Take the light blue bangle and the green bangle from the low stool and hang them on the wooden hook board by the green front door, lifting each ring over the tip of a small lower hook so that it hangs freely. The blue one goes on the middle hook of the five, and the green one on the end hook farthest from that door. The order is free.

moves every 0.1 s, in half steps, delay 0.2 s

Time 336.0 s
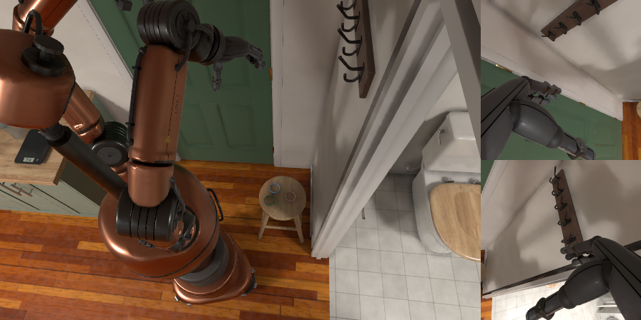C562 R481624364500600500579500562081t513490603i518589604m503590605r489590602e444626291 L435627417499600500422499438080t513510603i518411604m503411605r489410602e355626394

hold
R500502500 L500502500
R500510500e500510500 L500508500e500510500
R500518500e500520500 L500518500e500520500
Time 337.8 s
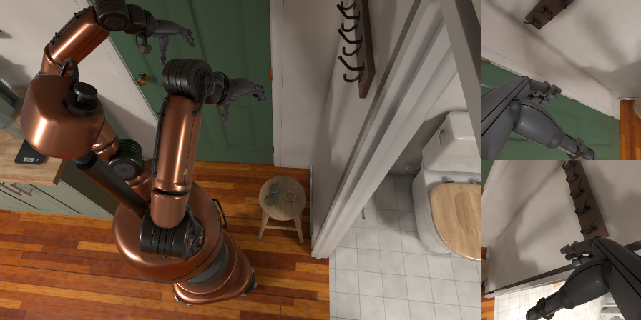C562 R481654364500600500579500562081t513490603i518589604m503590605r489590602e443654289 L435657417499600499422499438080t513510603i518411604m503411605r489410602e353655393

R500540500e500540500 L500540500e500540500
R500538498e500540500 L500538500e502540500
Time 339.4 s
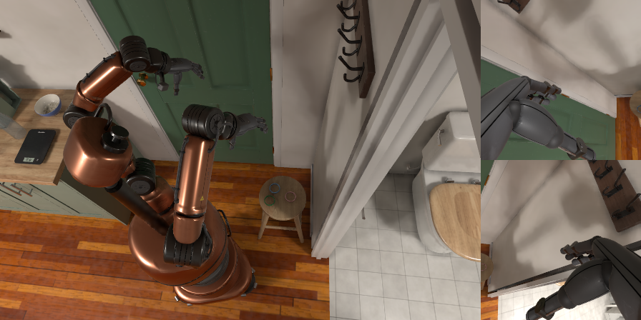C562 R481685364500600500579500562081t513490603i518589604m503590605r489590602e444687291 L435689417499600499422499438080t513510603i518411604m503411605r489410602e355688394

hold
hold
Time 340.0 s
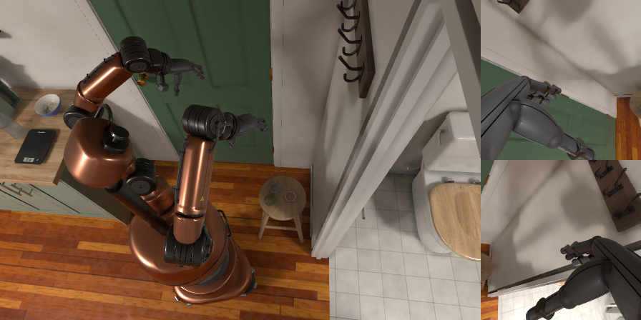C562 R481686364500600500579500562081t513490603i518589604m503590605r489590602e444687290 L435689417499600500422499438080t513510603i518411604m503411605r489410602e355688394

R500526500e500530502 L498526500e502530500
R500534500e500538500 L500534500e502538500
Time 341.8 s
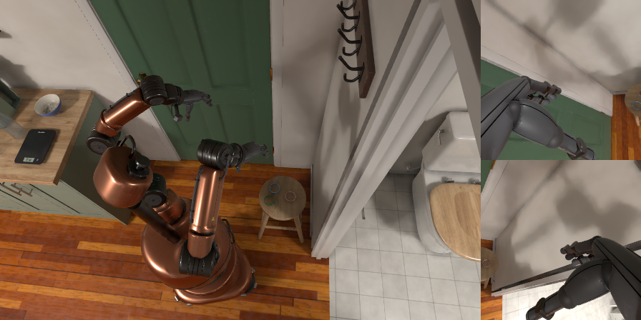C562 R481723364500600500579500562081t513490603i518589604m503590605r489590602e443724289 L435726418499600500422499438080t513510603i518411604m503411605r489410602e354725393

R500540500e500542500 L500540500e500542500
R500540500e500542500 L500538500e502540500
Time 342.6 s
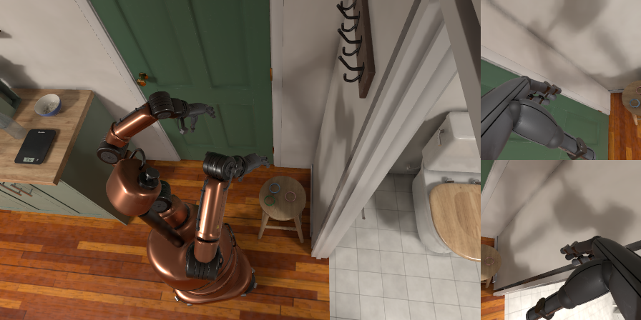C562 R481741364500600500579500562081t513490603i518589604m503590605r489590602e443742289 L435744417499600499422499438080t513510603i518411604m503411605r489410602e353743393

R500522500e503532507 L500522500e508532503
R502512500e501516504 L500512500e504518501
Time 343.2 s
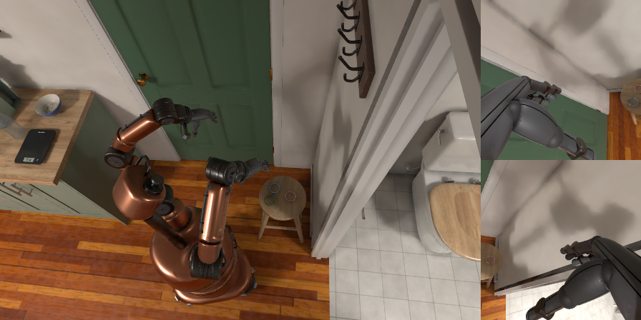C562 R481747364500600500579500562081t513490603i518589604m503590605r489590602e444748291 L435750417499600500422499438080t513510603i518411604m503411605r489410602e355749394

R501514504t500503501i500497501m500496500r500496500 L501512504t500497501i500503501m500504500r500504500
R501530508t500508502i500495501m500497500 L503528507t500492502i500505501m500503500
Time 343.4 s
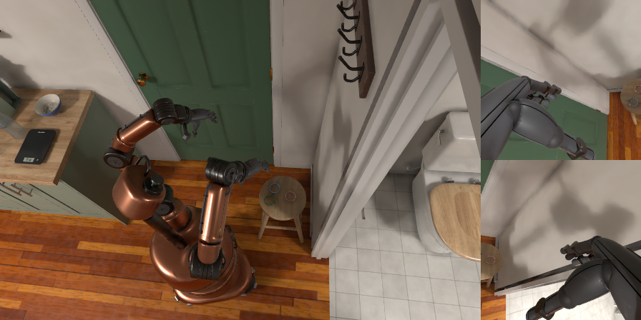C562 R481747364500600500579500562081t513490603i518589604m503590605r489590602e444748291 L435750417499600500422499438080t513510603i518411604m503411605r489410602e355749394

R502552514500502500500t500503501i500497501m500497500 L504552513t500497501i500503501m500503500
R505574523t500512503i500493502m500495501 L509574520t500486503i500508502m500505501
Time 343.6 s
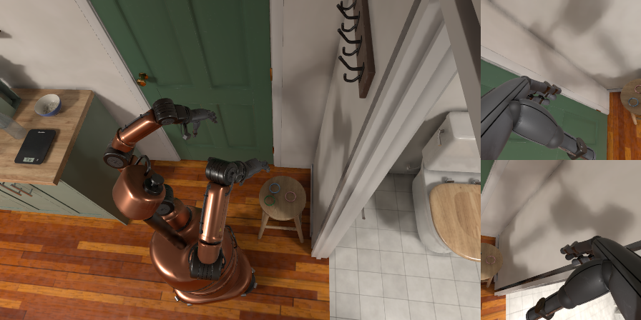C562 R481749365500600500579500562081t513491604i518588605m503588605r490588602e443749289 L435752418499600500422499438080t513509604i518412605m503412605r489412602e353749393

R506590527500502500500t500498500i500501500m500499500 L512590526t500502500i500499500m500501500
R506600529 L514600528
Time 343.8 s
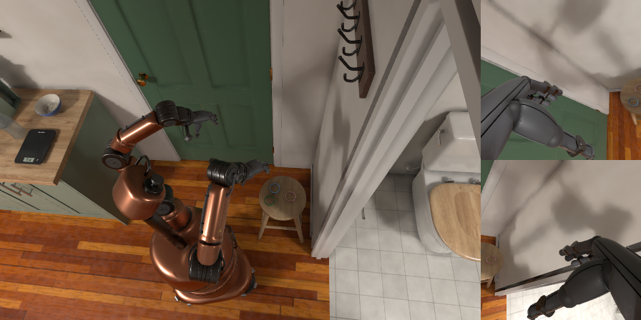C562 R482755366500600500579501561079t513494605i518585605m503586605r490586602e442749287 L436758420499600500422499438078t513505605i518415605m503414605r490414602e350750392

R506604531500502500500 L512600528
R506604531500504500500 L512602528
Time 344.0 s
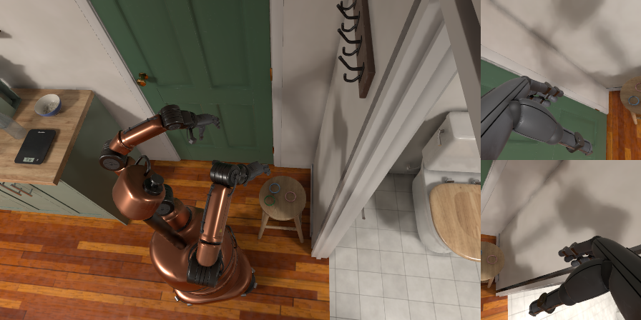C562 R482769370500600499580501561076t513496605i518584606m503585606r490586602e441749285 L438771423499600499422499438075t513504605i518416606m503415606r489414602e348751392

R506602531 L514600528
R508604531502502500500 L514602528
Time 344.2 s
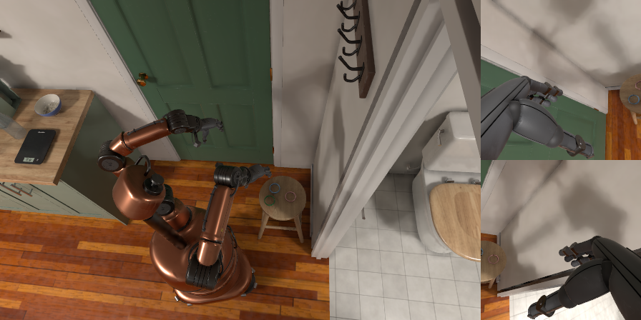C562 R483777373499600499580501560079t513493604i518585606m503586605r490586602e442749285 L439780426499600499422499438079t513506604i518415605m503415605r489414602e347751391

R508602529500502498500 L512602528
R506604529500504498500 L512602528
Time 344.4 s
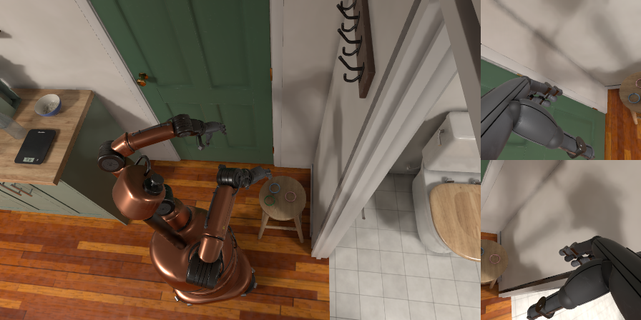C562 R483789376499600499581501559080t512493604i518586605m503586605r490586602e443749287 L440791429499600499422499438080t513507604i518414605m503414605r489414602e348751392

R506604531 L514602528
R508602531 L514600526
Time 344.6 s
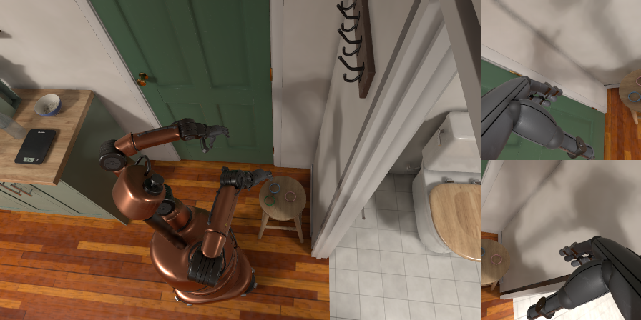C562 R484803380500600499582500558080t512493604i518586605m503586605r490586602e445749290 L442805433499600499422499437080t513507604i518414605m503414605r489414602e350750393

R508602531500502500500 L514602526500502500500
R506604531500504500500 L514602528
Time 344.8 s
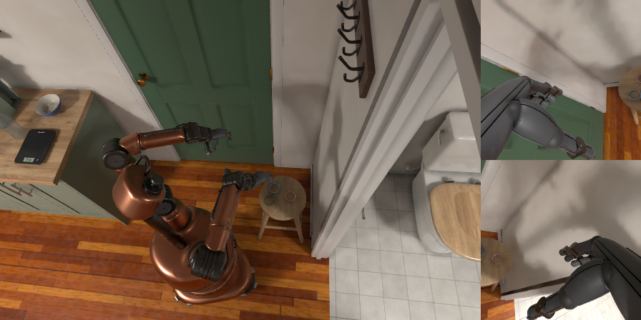C562 R484812383500600500582500558080t512493604i518586605m503586605r490586602e448749295 L443813435499600500422499437080t513507604i518414605m503414605r489414602e354750395

R506602531 L514600530500500498500
R506602529502502500500 L512598528
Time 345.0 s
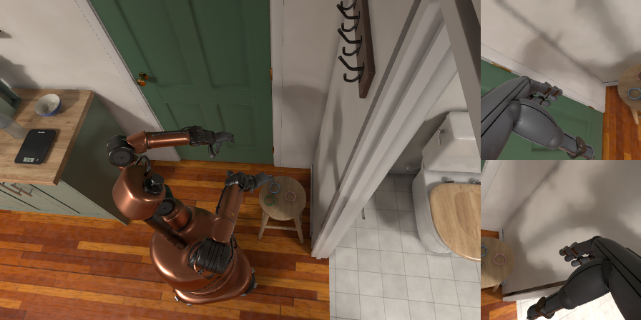C562 R485823386500600499582501557080t512493604i518586605m503586605r490586602e452749301 L445825438499600500422499438080t513507604i518414605m503414605r489414602e359750399

R506594527502502500500 L511592524
R506584525 L511582520
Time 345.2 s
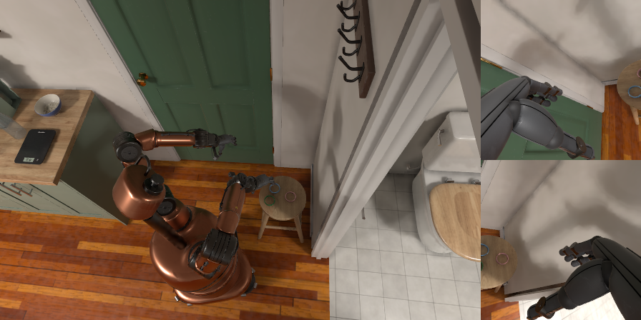C562 R486834389500600499583501556080t512493604i518586605m503586605r490586602e456750309 L446836441500600500422499438080t513507604i518414605m503414605r489414602e366750404

R504578525500502498500e524520570 L511576520500500500500
R505574523 L509574520
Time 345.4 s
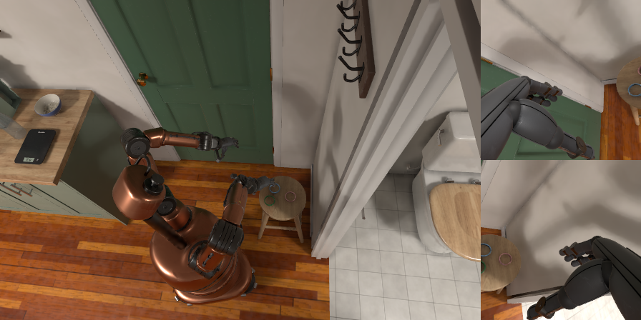C562 R486845392499600500583501556080t512493604i518586605m503586605r490586602e460753317 L447846444500600500422500438080t513507604i518414605m503414605r489414602e372752408

R505572523500504500500 L507574521500500500500
R504580525502504500500 L511578524e528550575
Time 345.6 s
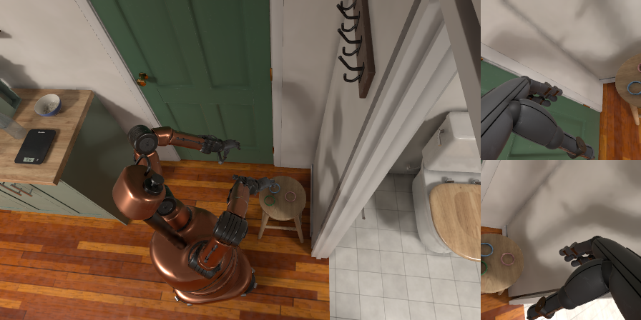C562 R486853394500600499583500555080t512493604i518586605m503586605r490586602e462755324 L448854446499600500422499438080t513507604i518414605m503414605r489414602e378755413

R506592527 L514588526500500498500e524566586
R506600531500502500500 L514596528
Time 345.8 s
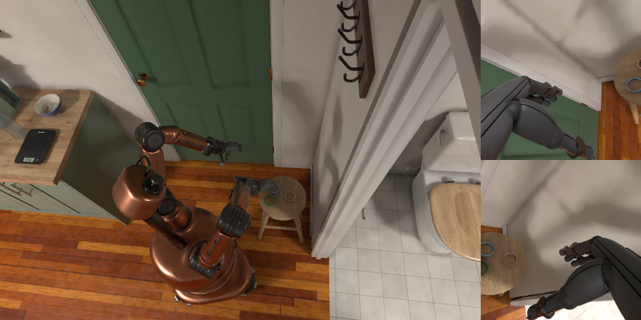C562 R487861397500600499584501554080t512493604i518586605m503586605r490586602e466759332 L449862448499600500422499438080t513507604i518414605m503414605r489414602e382760421

R508602531500504500500 L516598529
R508604531 L514600528
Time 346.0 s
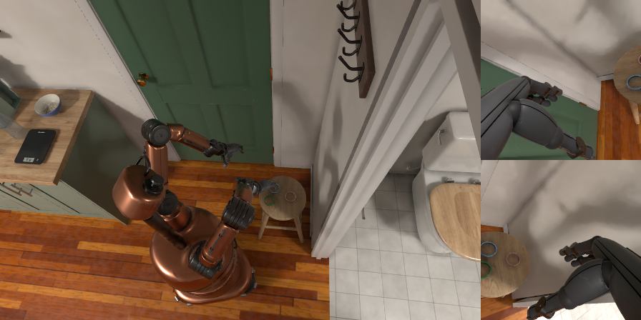C562 R487872400500600499584501554080t512493604i518586605m503586605r490586602e470766340 L450873451499600500422499438080t513507604i518414605m503414605r489414602e385768430

R506602531502502498500 L514600528
R506604529 L514602528500500498500
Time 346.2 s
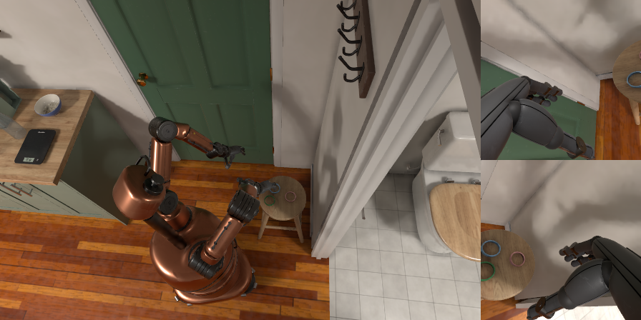C562 R488883403500600499585501552080t512493604i518586605m503586605r490586602e474775349 L452884455499600500422499438080t513507604i518414605m503414605r489414602e388778438

R506602529500502500500e518590557 L514600528e500610557
R506602531500504500500e510592554 L512600528e497614550
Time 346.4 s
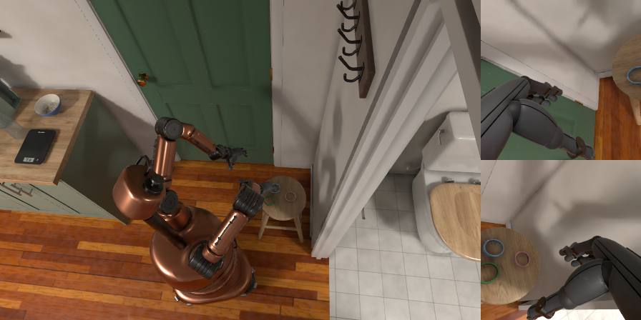C562 R489895407500600500585500552080t512493604i518586605m503586605r490586602e477785355 L454895458499600500422499438080t513507604i518414605m503414605r489414602e390788445

R506602531e507596548 L512600530e495614538
R506604529502502500500e504600541 L514602528e500614526
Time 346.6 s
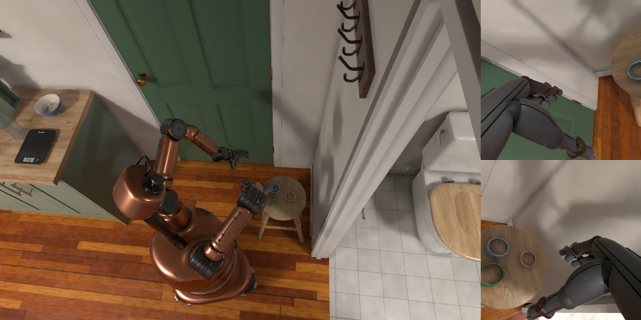C562 R489906410500600499586501551080t512493604i518586605m503586605r490586602e478795361 L455906461500600500422500438080t513507604i518414605m503414605r489414602e389801450

R506604529502502500500 L514600528e497616518
R506602529500502500500 L512592526
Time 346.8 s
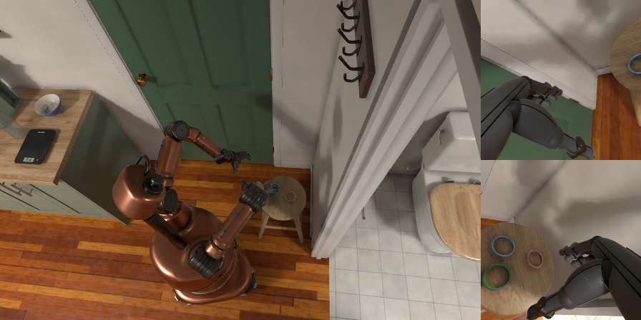C562 R490918413500600499586500550080t512493604i518586605m503586605r490586602e478806366 L456918464500600500422499438080t513507604i518414605m503414605r489414602e389813453

R506602529500504500500 L511586524
R506596527 L509566520e494580497
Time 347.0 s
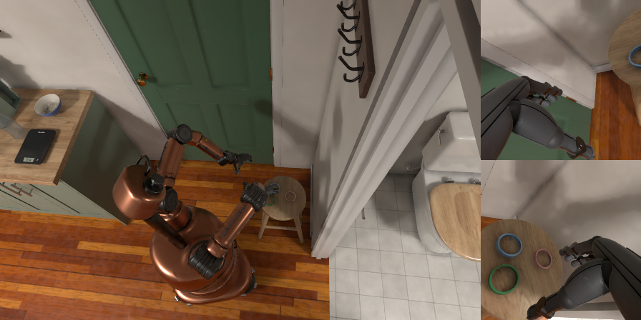C562 R490929416500600500587500550080t512493604i518586605m503586605r490586602e478817369 L458928467499600500422499438080t513507604i518414605m503414605r489414602e389825454

R506588525 L504544513
R503570521500502498500 L503524507
